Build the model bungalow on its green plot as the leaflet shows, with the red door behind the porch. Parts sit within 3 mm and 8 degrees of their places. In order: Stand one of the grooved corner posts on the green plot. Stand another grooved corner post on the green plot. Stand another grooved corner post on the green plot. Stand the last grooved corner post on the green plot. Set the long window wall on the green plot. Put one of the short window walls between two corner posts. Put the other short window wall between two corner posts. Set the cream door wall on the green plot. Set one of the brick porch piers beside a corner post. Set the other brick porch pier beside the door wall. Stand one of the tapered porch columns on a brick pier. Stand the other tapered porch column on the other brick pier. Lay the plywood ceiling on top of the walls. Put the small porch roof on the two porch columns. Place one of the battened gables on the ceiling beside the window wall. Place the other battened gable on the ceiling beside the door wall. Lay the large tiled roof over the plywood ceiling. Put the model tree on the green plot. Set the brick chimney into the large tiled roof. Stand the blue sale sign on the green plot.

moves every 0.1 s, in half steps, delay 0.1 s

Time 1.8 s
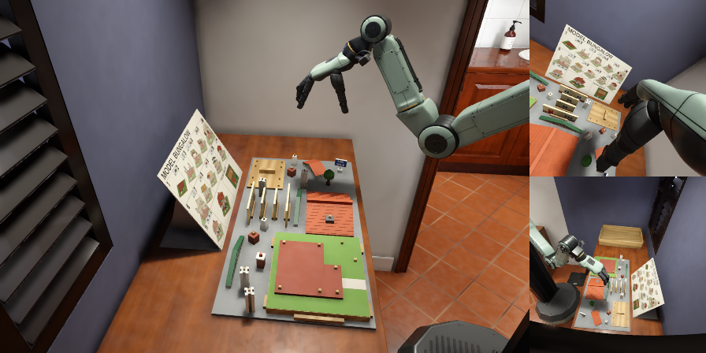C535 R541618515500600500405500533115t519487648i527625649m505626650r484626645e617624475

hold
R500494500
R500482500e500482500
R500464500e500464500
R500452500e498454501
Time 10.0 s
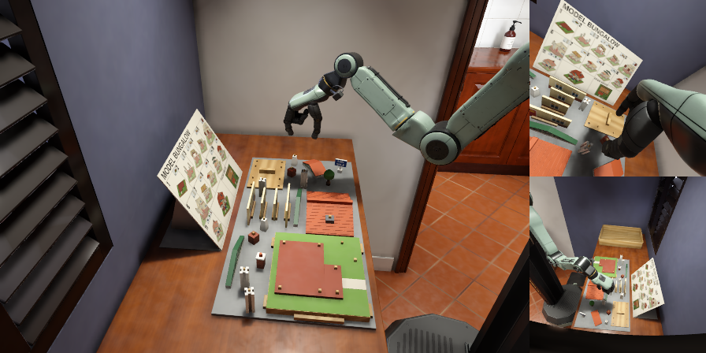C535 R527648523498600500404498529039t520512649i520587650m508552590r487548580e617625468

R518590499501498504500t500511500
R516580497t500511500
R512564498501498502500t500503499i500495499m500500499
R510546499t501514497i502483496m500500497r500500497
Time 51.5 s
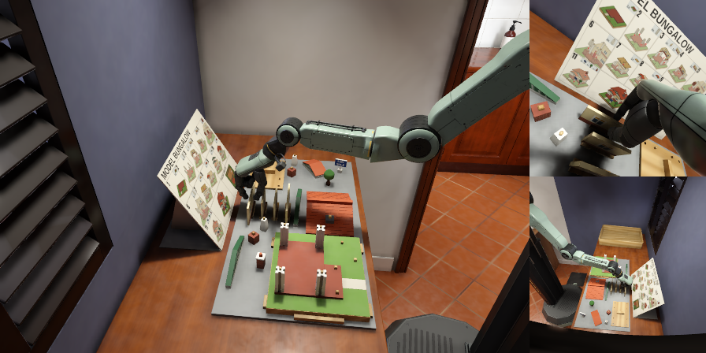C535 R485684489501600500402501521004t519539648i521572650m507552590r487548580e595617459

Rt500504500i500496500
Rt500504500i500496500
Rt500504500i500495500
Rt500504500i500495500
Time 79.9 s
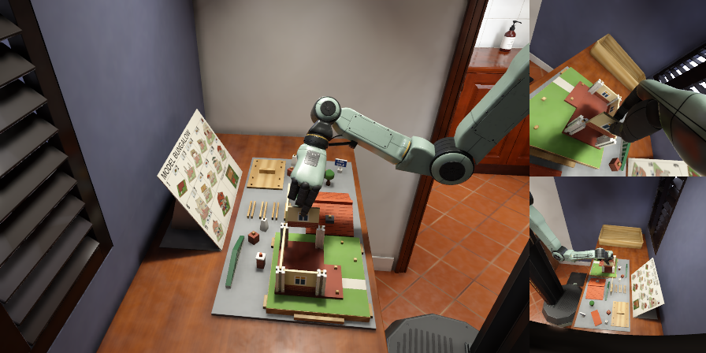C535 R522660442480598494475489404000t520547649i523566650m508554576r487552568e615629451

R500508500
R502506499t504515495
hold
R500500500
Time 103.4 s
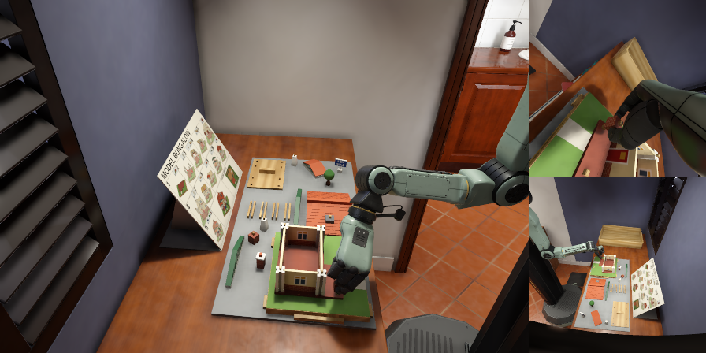C535 R541682398466594503485497401009t520536648i521573650m508554576r487551568e645636438

hold
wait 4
R501502502498500501500
R497502505497498503500
R497504505495498504500
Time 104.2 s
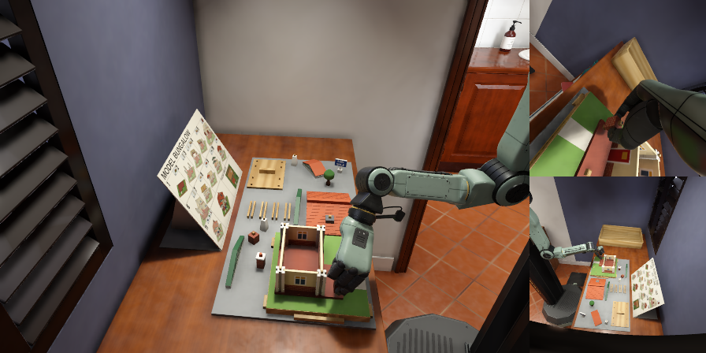C535 R541683399466594502485496401009t520536648i521573650m508554576r487551568e645636438

R499506502496498501500
R501510502
R500510500
R500510500
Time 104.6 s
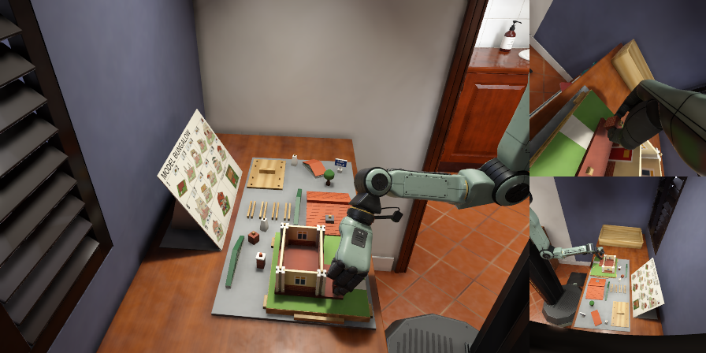C535 R540684399464593499486494401009t520536648i521573650m508554576r487551568e646636438

R500508500
R500508500
R500510500
R500508500
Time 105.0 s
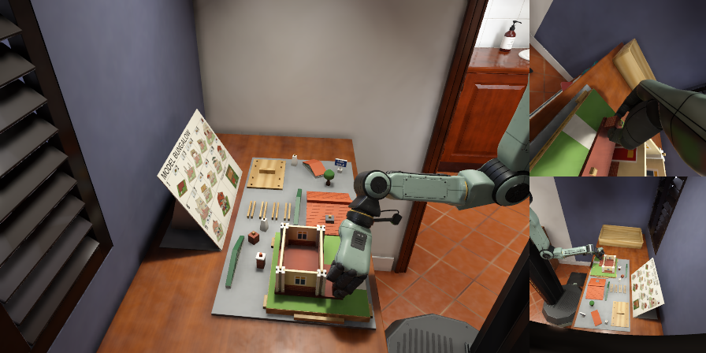C535 R540686399465594499486494401009t520536648i521573650m508554576r487551568e646636438

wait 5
Rt501508498i501492497
R501500502t500501500i500499500
R501498502t500499500i500501500
hold
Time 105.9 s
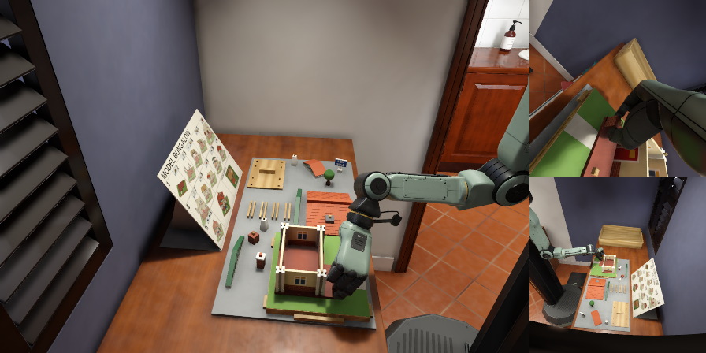C535 R541687399465594499486494401010t519535648i521575650m508554576r487551568e646636438

Rt500499500i500500499
R500500500t500499500i500501500
Rt500495500i499504500
Rt500493500i499510500m500498504r500498505
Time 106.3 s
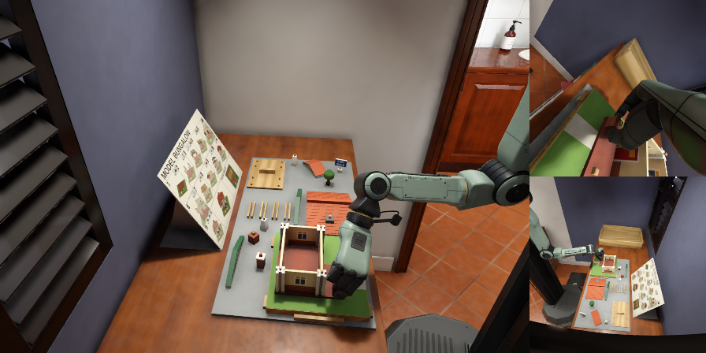C535 R541687399465594499486494401012t519534648i521576650m508554576r487551568e646636438

Ri499508499m500497506r500497508
Rt500498500i499504499m500500507r500497508
R500496500t500501500m500500508r500499507
R500480500m499501507
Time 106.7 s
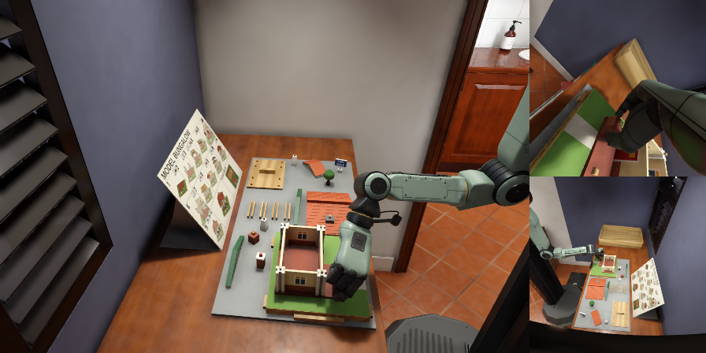C535 R541687399465594499486494401021t519528648i520584649m508552582r487548576e646636438

R500460500t500499500i500501500m499500503r500500503
R497440503t500499500m500500503
R490426509500504500500m500500502r500500501
R472426525500510500500
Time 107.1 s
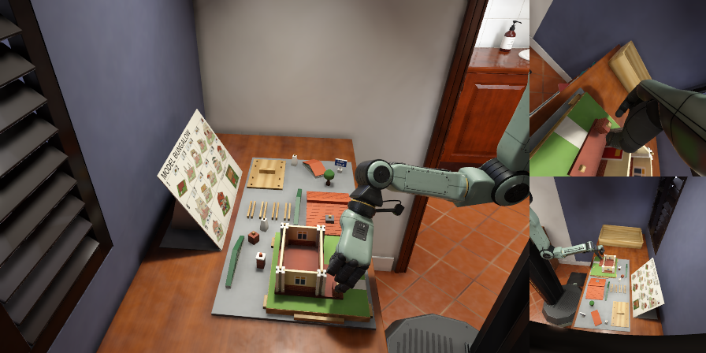C535 R540677400464593499486494401022t519528648i520585650m508552588r487548579e645636438

R453436544499516498500
R439456560501520498500
R431476569502522499500
R427490570500524500500
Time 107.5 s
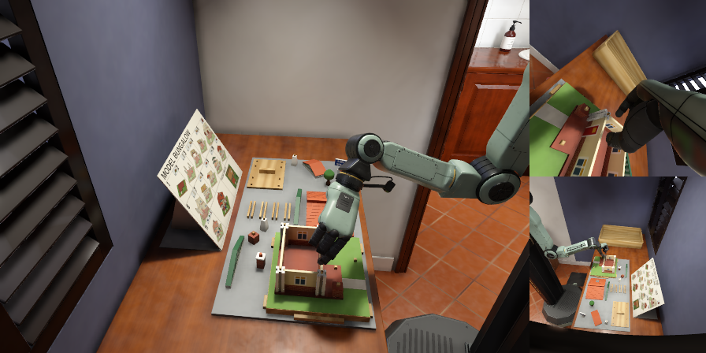C535 R529664411465594504473494404022t519528648i520585650m508552589r487548580e637635439

R427494570500526500500
R428496572502526499500
R428498572502524501500
R427506570501524502500
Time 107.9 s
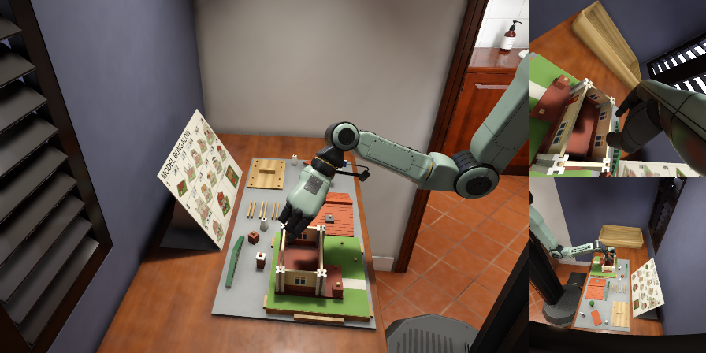C535 R513663427467594510455494411022t519528648i520585650m508552589r487548580e625633441

R429518570500524500500
R436536565502522499500
R440552558502520501500
R447558552501520502500
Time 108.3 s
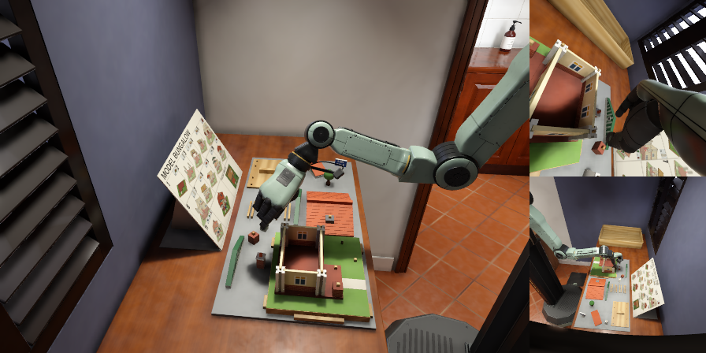C535 R498669442471594516441495420022t519528648i520585650m508552589r487548580e614629445

R455554545501516502500
R465542536503512503500
R474532525503510503500
R485518513501506502500
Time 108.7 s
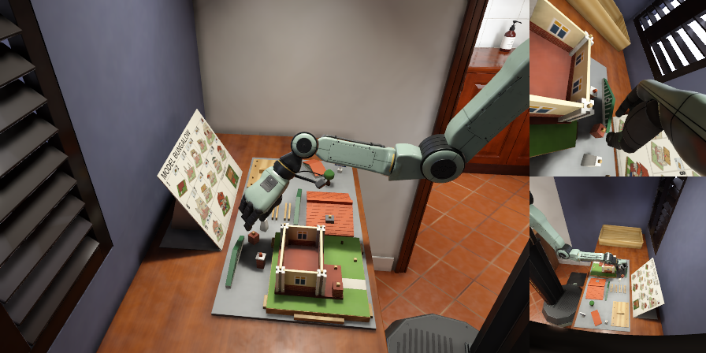C535 R489679452472594519432495427022t519528648i520585650m508552589r487548580e607625448

hold
hold
hold
hold
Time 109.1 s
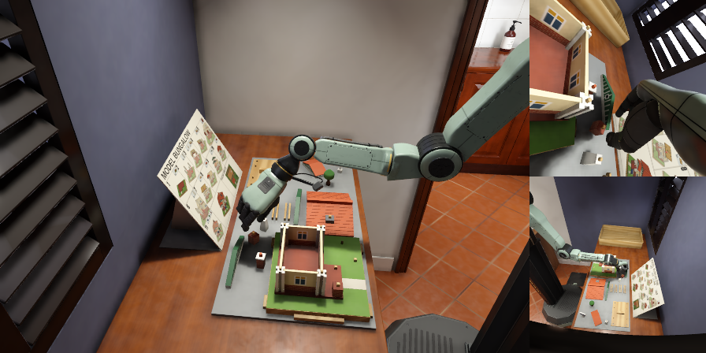C535 R488681453472594520431495428022t519528648i520585650m508552589r487548580e605625449

hold
hold
R500514500
R500530500
R500540500
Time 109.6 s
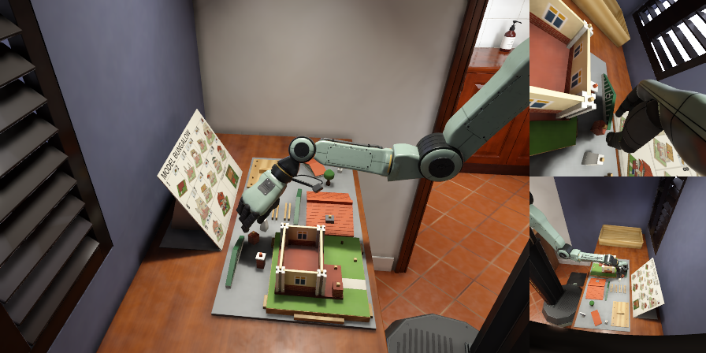C535 R488683453472594520431495428022t519528648i520585650m508552589r487548580e605625449

R498544501
R500540500
R502532499t500501500
R502520499t500504500i500497500
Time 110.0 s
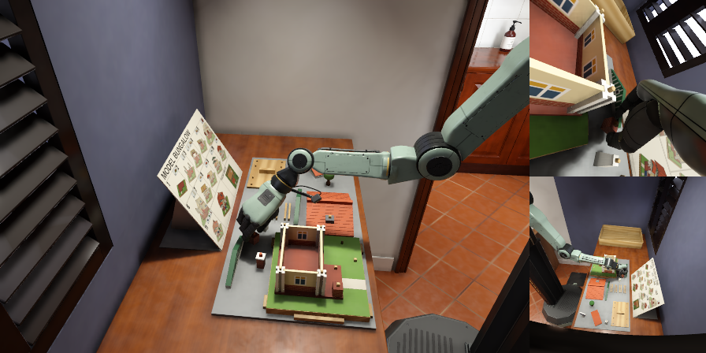C535 R487692453472594520431495428022t519528648i520585650m508552589r487548580e604624449

R500510500
Rt500504500
Rt500503500i500497500
Rt500503500i500497500
Rt500503500i500497500
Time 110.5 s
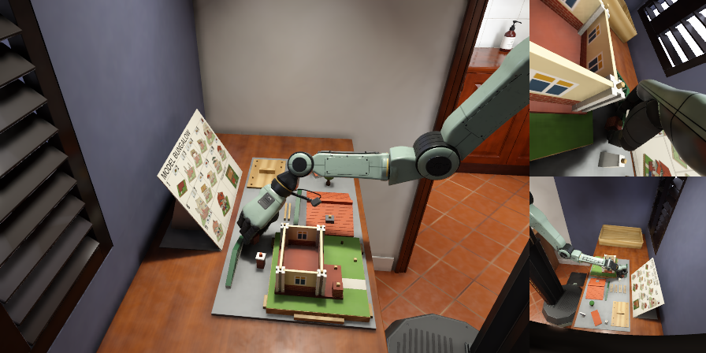C535 R487694453472594520431494428015t520533648i520582650m508552589r487548580e604624449

Rt500503500i500497500
Rt500503500i500496500
Rt500503500
Rt500503500i501496500
Rt500503500i500499500
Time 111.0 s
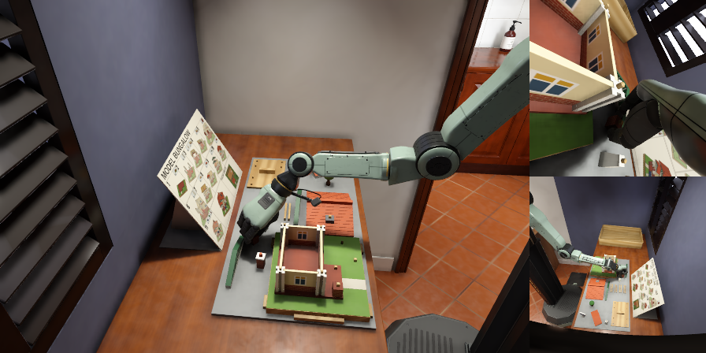C535 R487694453472594520431495428010t520536648i520578650m508552589r487548580e604624449

Rt500503499i500496499r500500499
Rt501509497i501491497m500500497r500500497
Rt501514496i502486496m500500496r500500496
Rt501513496
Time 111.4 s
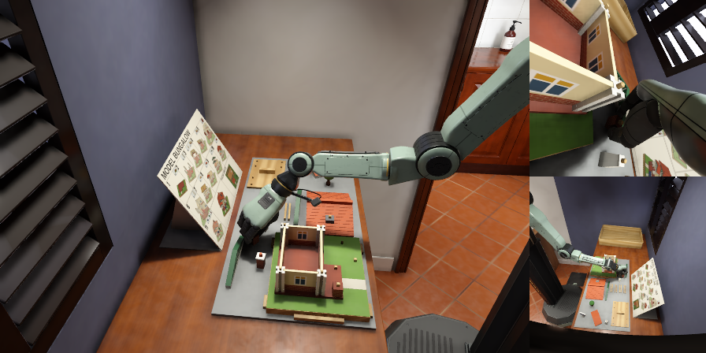C535 R488694453472594520431495428008t520538648i521577650m508552589r487548579e604624449

Rt501513496m500500496r500500496
Rm500500496
Ri502487496m500500496r500500497
Rm500500496r500501497
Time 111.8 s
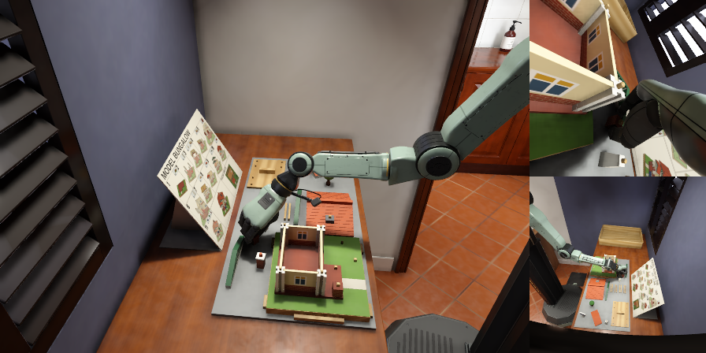C535 R488694453472594520431495428007t520539648i521576649m508552583r487548574e604624449

R500496500
R500480500m500500496r500501497
R502464499
R505446496m500501497r500501497
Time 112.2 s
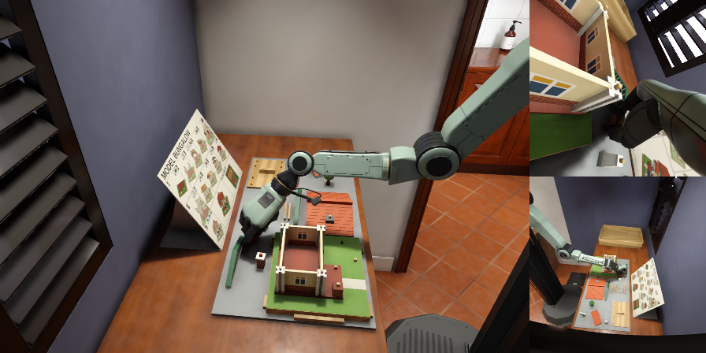C535 R487693453472594520431495428007t520538648i521576649m508552579r487549571e604624449

R512434492500496500500
R528426483500490500500
R544424474500486500500m500501499r500502499
R551424470501484498500
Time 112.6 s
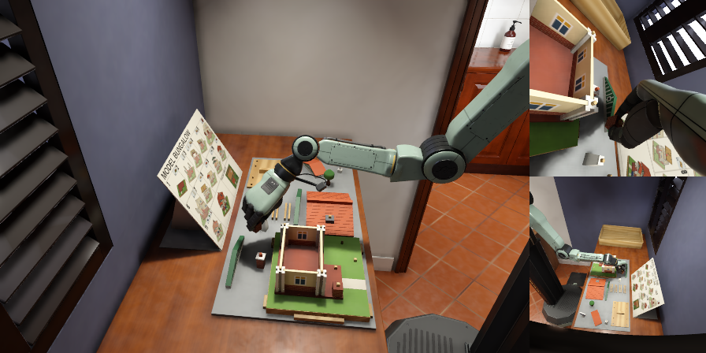C535 R491679451471594519433494426007t520538648i521576649m508553576r487550568e608626448

R557426468501482498500
R564442462499478498500
R573460457499476498500
R580482453501474498500
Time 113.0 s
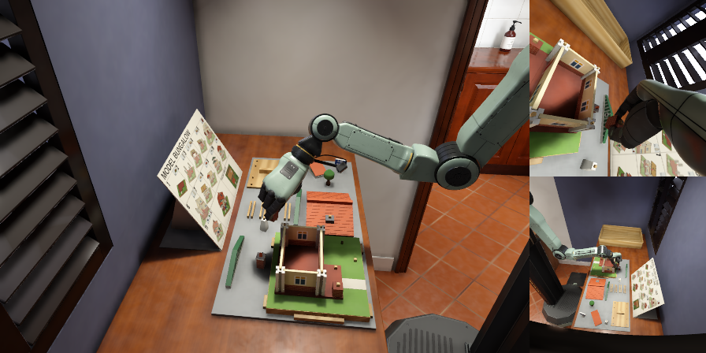C535 R504663443468593516445495417008t520538648i521576649m508554575r487552567e617630446

R585496449501472496500
R587504449501472496500
R585508449499472498500
R584514452499472498500
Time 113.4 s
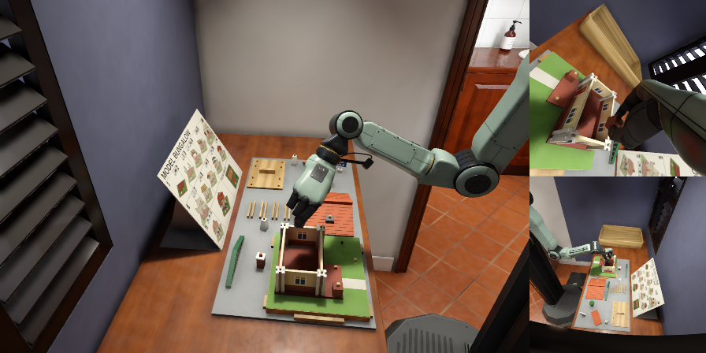C535 R522661432466594510462497407008t520538648i521576649m508554575r487552567e628634443

R582520452501474498500
R569542458501478498500
R553564467499482498500
R532572482499488498500
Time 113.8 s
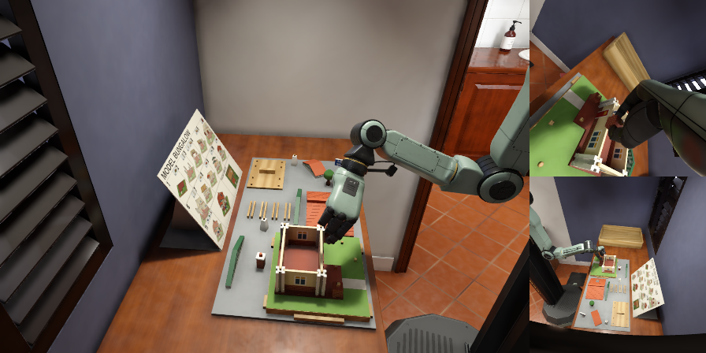C535 R539666422465594505480498402008t520538648i521576649m508554575r487552567e642636440

R512568492
R503554497
R502536499
R502518499
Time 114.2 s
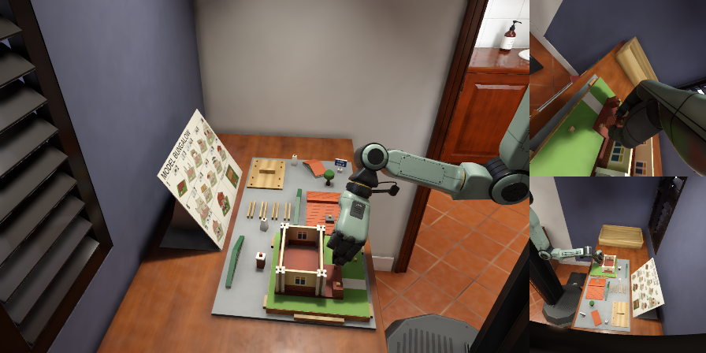C535 R543680419466594503485498401008t520538648i521576649m508554575r487552567e647636439

R500506500
hold
hold
hold
hold
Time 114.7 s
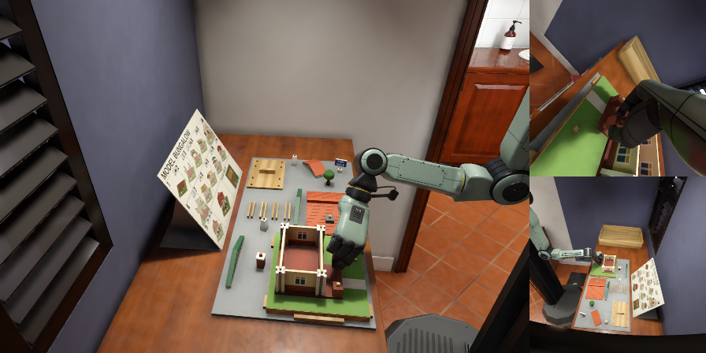C535 R543683419466594503485498401008t520538648i521576649m508554575r487552567e647636439

hold
R501500502498498501500
R501502504492496502500
R499504504492496502500
R499506504
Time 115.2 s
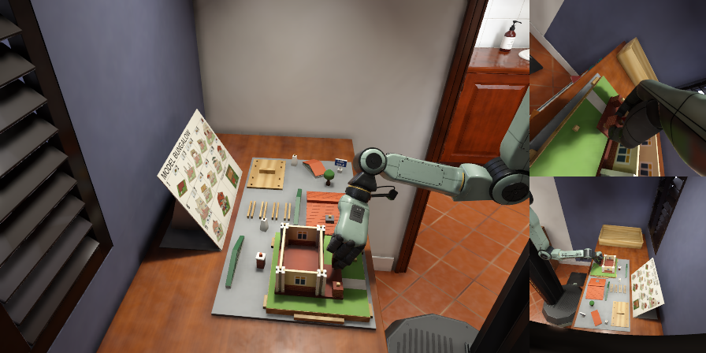C535 R543683420465594500487495401008t520538648i521576649m508554575r487552567e647636439

R501508502
R502510499
R499510498
R500508500
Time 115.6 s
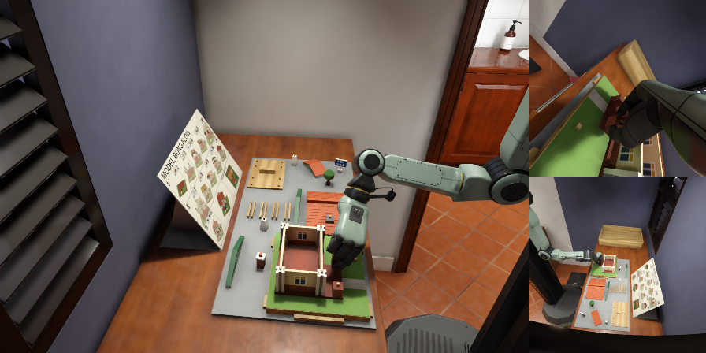C535 R543685420465594498488494401008t520538648i521576649m508554575r487552567e647636439

R500508500
R500510500
R500508500
hold
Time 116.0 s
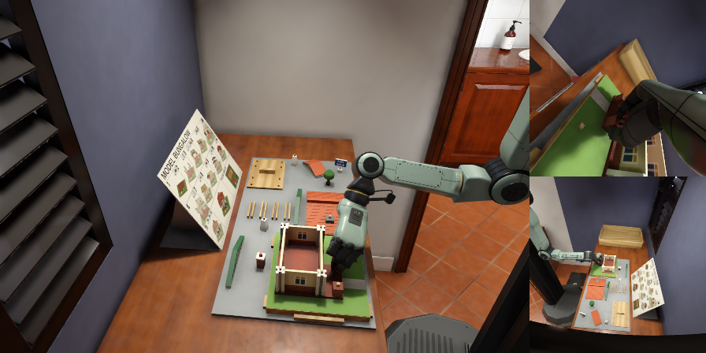C535 R543687420465594498488494401008t520539648i521576649m508554575r487552567e647636439

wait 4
R500500500t501506498i501493498
R500498500t501500500i500499500
Rt500499500i500501500
hold
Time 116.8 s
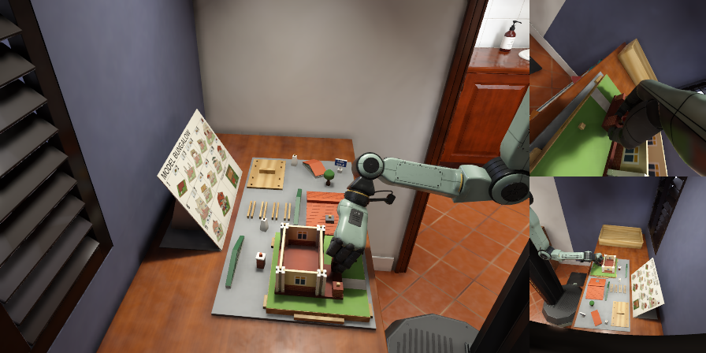C535 R543687420465594498488494401009t520537648i521577650m508554575r487552567e647636439

Rt500499500i500501500
R500498500i500501500
Rt499495500i499505500m500500501r500500501
Rt500493500i499506500m500499506r500498505
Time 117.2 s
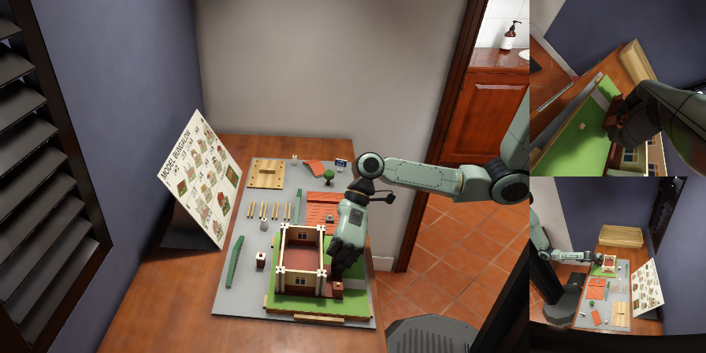C535 R543687420465594498488494401011t520536648i521579650m508554575r487552567e647636439

Ri499504500m500499507r500498506
Rm500500507r500499506
R500496500m500501505r500499506
R500480500m500501504r500499506
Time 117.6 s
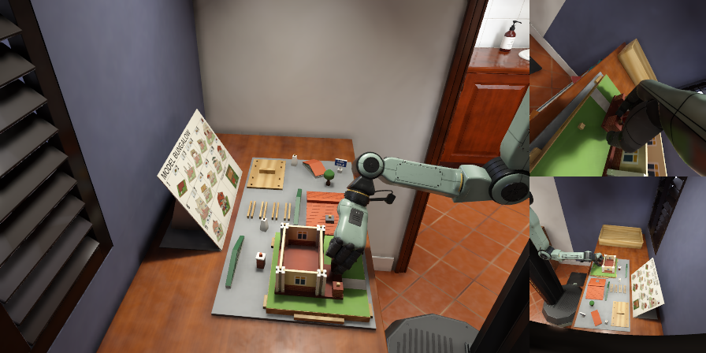C535 R543687420465594498488494401020t520530648i520584650m508553583r487550574e647636439

R499460502t500501500m500499506r500498505
R490444509499502498500t500500501
R481432518499504496500t500505499i501495499m500499502r500499500
R466428531500508492500t499501500i500498500m500500501r500500501
